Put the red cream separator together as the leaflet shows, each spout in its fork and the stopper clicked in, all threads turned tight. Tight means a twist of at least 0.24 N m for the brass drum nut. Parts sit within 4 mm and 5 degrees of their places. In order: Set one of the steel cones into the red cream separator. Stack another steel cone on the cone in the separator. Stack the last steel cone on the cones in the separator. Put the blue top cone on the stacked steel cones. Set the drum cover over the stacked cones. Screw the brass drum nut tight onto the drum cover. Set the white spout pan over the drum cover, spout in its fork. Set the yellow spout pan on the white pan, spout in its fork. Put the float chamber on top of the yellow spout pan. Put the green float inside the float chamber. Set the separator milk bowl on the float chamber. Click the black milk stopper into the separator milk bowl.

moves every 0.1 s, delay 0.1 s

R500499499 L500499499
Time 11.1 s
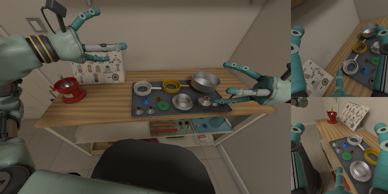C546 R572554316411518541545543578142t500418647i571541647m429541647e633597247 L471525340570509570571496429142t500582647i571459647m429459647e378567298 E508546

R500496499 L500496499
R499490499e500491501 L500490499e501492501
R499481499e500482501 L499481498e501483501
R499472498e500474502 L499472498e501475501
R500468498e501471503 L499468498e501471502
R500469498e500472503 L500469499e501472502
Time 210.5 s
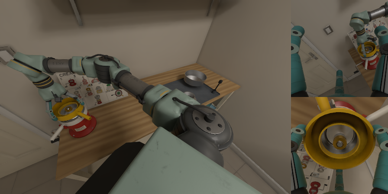C545 R397603334501600500405501469135t500424647i565537648m434537647e467550338 L392524258474509596596496526142t500582647i571459647m429459647e382566158 E448545

R502508500
R502505500
hold
hold
Rt500518504i477485504m524485504
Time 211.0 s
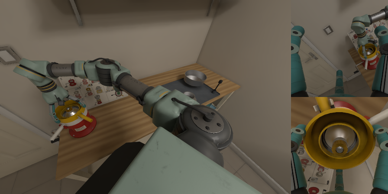C545 R397607334501600500405501469135t500424647i565537648m434537647e467552338 L392524258474509596596496526142t500582647i571459647m429459647e381566158 E448545

Rt500506501i492495502m508495502
R502499500t500499500i501500500m499500500
Rt500498500i502501500m498501500
Rt500498501i502501501m498501501
Rt500498501
Rt500499500
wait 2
R502498500
R502497500
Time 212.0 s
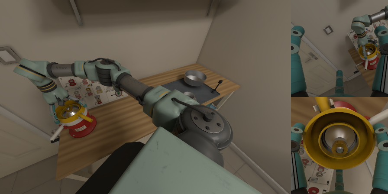C545 R397607334501600500405501469142t500419647i569539648m431539648e467552338 L392524258474509596596496526142t500582647i571459647m429459647e382566158 E448545

R502493500
R502487500
R502477500
R503469501t500499500i501501499m499501499
R506465508502499503500i502501499
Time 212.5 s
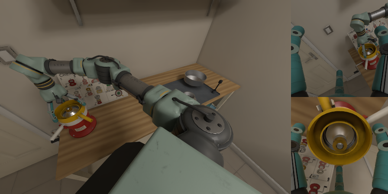C545 R397600334501600500405501469142t500419647i568539648m431539648e467548338 L392524258474509596596496526142t500582647i571459647m429459647e382566158 E448545

R512466516503498505500
R519474530506497509500i502501499m499501499
R526484541508495512500
R534495551511494514500
R539503556512493515500
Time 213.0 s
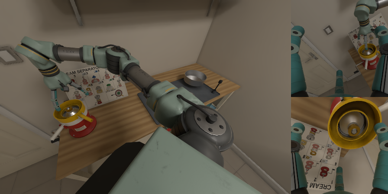C545 R404591348487599510408491463142t500418647i571541647m430540647e481544350 L392524258474509596596496526142t500582647i571459647m429459647e382566158 E448545

R543507558514493513500
R546508557515493511500
R548509555516494508500
R550510553515494506500
R551511551515495504500
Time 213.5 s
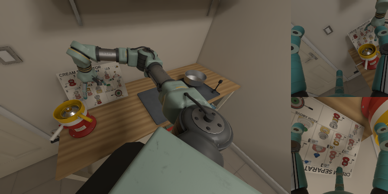C545 R425595375469590530414487450142t500418647i571541647m430541646e510551364 L392524258474509596596496526142t500582647i571459647m429459647e381566158 E448545

R553511549515495501500
R555512546514495499500
R555512543513496497500
R552511538511496496500
R546510532509497495500
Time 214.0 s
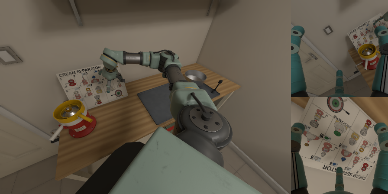C545 R446600393468584544418498443142t500418647i571541647m430541646e535555366 L392524258474509596596496526142t500582647i571459647m429459647e381566158 E448545

R536507524507498496500
R525505516504499496500
R514502508502499498500
hold
hold
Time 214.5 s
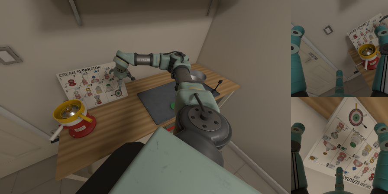C545 R456602401470582549419506441142t500418647i571541647m430541646e544556366 L392524258474509596596496526142t500582647i571459647m429459647e381566158 E448545

hold
hold
hold
R500498498
R499498498
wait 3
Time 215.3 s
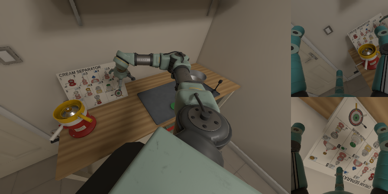C545 R456602401470582549419506441142t500418647i571541647m430541646e544556366 L392524258474509596596496526142t500582647i571459647m429459647e381566158 E448545

B499500500
B492499498
B478498493
B463496489
B452495486
B445495484
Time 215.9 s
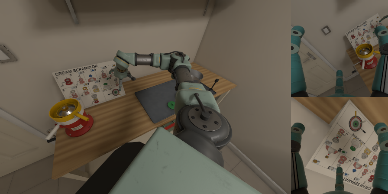C545 R458603400471582549419506441142t500418647i571541647m430541646e551556362 L393524257475509596597496526142t500582647i571459647m429459647e386565155 E448545

B443495483
B447495484
B456495486
B468497490
B483498495
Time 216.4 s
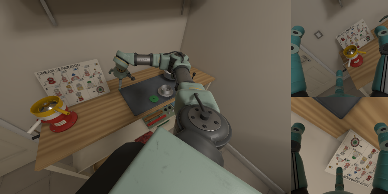C545 R455602401470582549419506441142t500418647i571541647m430541646e543556366 L391523259474509596596497526142t500582647i571459647m429459647e380566159 E448545

R497500500
hold
hold
hold
hold
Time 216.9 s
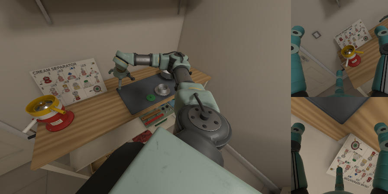C545 R456603401471582548419506441142t500418647i571541647m430541646e545556365 L392524258474510596596496526142t500582647i571459647m429459647e382566157 E448545

hold
hold
hold
R500499501i499500500m501500500 L499500500
R507499503500500499500t500509499i492496500m508495500
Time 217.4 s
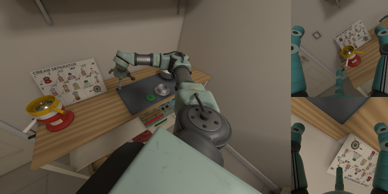C545 R456602401470582549419506441142t500418647i571541647m430541646e543556366 L392524258474509596596496526142t500582647i571459647m429459647e381566158 E448545

R516499507501499497500t500512500i490494500m511494500 L502498498
R531500513501498495500t500510500i491495500m510494500
R543502520501497492500t500508500i491495500m510494500
R557504526500497489500t500506500i491495500m504498500
R565507528498496487500t500505500i497498500m504498500
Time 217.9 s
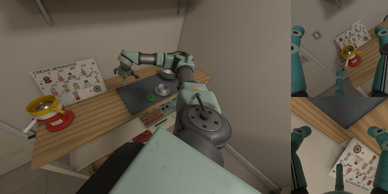C545 R470603407476584549422513439113t500434647i555532647m445532647e553555364 L392523258474509596596497526142t500582647i571459647m429459647e381566158 E448545

R571509527496495486500t500506500i497498500m503498500
R574512525493494486500t500498500i497498500m505497500
R576514521490494486500t500506501i485492500m515492500
R576516518488494487500t500502499i499500499m501500500
R576518514485493488500t500510500i491495500m508495500
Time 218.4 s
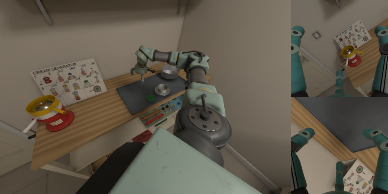C545 R499609417489592539430521431095t500439648i546527647m454527647e568554359 L392524258474509596596497526142t500582647i571459647m429459647e381566158 E448545

R575520511483493490500t500500499i506503500m493503500
R574522508481493492500i505503500
R571524504481493494500
R561524501482493496500
R549522500485494498500
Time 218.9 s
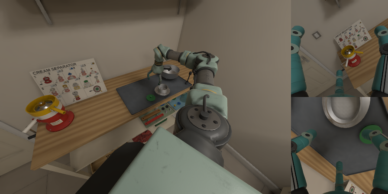C545 R531619421499599512440509420102t500441647i551530647m448529647e574554357 L392524258474509596596497526142t500582647i571459647m429459647e381566158 E448545

R532518499490496499500
R518513499495498499500
R508507498498499499500
hold
hold
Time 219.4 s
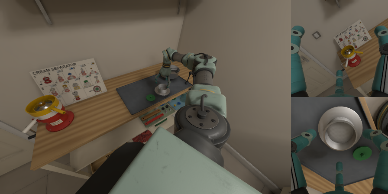C545 R542626420500600500444500417103t500440647i551530647m448529647e572556357 L392524258474509596596496526142t500582647i571459647m429459647e381566157 E448545

hold
R500502499
R499508498
R499516498
R499521497
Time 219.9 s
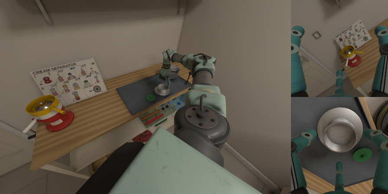C545 R542629420500600500444500417103t500440647i551530647m448529647e572557357 L392524258474509596596497526142t500582647i571459647m429459647e381566158 E448545

R500524497
R500523497
R500518498
R500511498
R500505499
